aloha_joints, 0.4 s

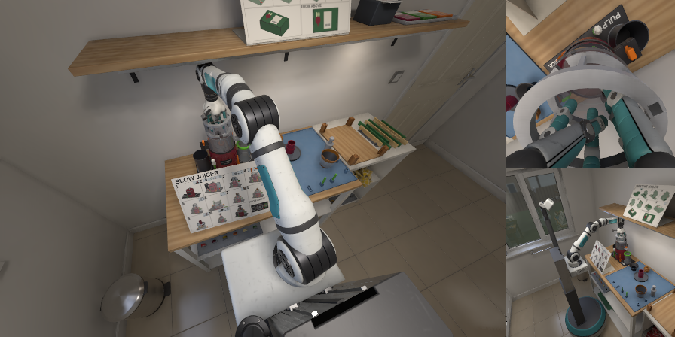R joints -8 45 56 0 78 7, 739 90 309, 0 -1 -100, 100 2 0, 39, tips 0 26 130, 29 -10 156, 18 26 157, -12 22 155, -28 -9 156. Torso joints 777. Base. Head -20 52. Camera 14 162 856, 58 -21 -79, -34 -94 0
[-0.132, 0.789, 0.984, -0.006, 1.365, 0.116, 0.25, 0.000, 0.026, 0.130, 0.029, -0.010, 0.156, 0.018, 0.026, 0.157, -0.012, 0.022, 0.155, -0.028, -0.009, 0.156, 0.777, 0.000, 0.000, 0.000, -0.349, 0.907]

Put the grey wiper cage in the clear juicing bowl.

[-0.130, 0.788, 0.983, -0.006, 1.367, 0.113, 0.27, 0.000, 0.026, 0.130, 0.035, -0.014, 0.157, 0.020, 0.032, 0.157, -0.012, 0.022, 0.155, -0.035, -0.011, 0.157, 0.777, 0.000, 0.000, 0.000, -0.348, 0.907]
